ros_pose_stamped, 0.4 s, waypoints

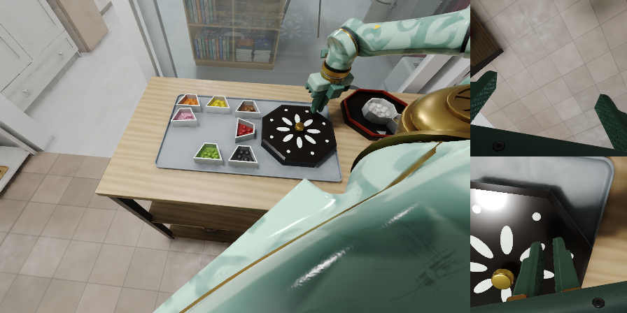R 329 -550 78, 0 0 -100, -43 -90 0, 12. L 342 384 121, 0 0 -100, 0 100 0, 110. Base. Camera 138 -45 549, 40 -34 -85, -65 -76 0
right_pose: {position: {x: 0.3289, y: -0.5499, z: 0.0779}, orientation: {x: -0.976, y: 0.219, z: 0.002, w: 0.001}}
right_gripper: {position: 0.0119}
left_pose: {position: {x: 0.3418, y: 0.3838, z: 0.1207}, orientation: {x: 0.000, y: -1.000, z: 0.000, w: 0.000}}
left_gripper: {position: 0.1100}
base: {forward: 0.0000, left: 0.0000, turn_left: 0.000}

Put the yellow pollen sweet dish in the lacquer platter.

right_pose: {position: {x: 0.4183, y: -0.4711, z: 0.0775}, orientation: {x: -1.000, y: -0.001, z: 0.002, w: 0.004}}
left_pose: {position: {x: 0.3420, y: 0.3839, z: 0.1205}, orientation: {x: 0.000, y: -1.000, z: 0.000, w: 0.000}}
